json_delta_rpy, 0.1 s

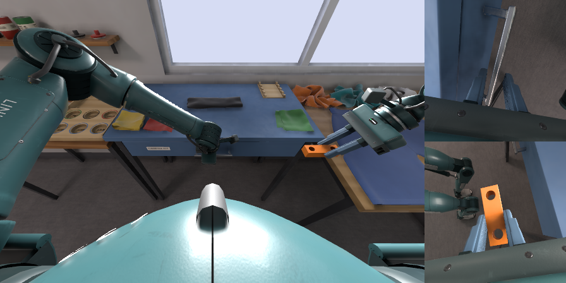R 353 -320 903, 1 57 -82, 100 0 2, 27. L 449 12 742, 37 1 -93, -93 1 -37, 27. Base. Head 0 49. Camera 107 0 1213, 66 0 -75, 0 -100 0

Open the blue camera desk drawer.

{"right": {"grip": 0.01}, "left": {"position": {"x": 2.6, "y": -0.2, "z": -5.5}}}
